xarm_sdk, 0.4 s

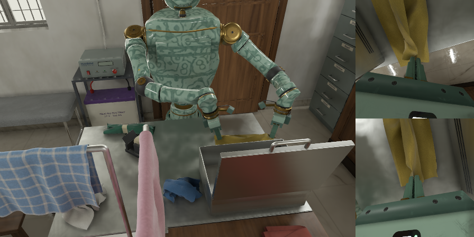R 493 141 46, 5 31 -95, 100 -1 5, 2. L 497 383 46, 9 -14 -99, -87 47 -14, 2. Base. Camera 1332 -43 769, -81 0 -59, 2 100 -3
right.set_servo_cartesian([493.2, 141.1, 45.6, 177.1, -18.0, 90.2])
right.set_gripper_position(19)
left.set_servo_cartesian([496.7, 382.5, 46.2, -171.6, -4.4, -119.0])
left.set_gripper_position(18)
base.move(0.0, 0.0, 0.0)

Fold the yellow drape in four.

right.set_servo_cartesian([495.8, 141.4, 37.4, 177.4, -18.2, 90.5])
right.set_gripper_position(24)
left.set_servo_cartesian([499.4, 382.8, 37.3, -172.4, -4.6, -120.2])
left.set_gripper_position(24)
base.move(0.0, -0.1, 0.0)
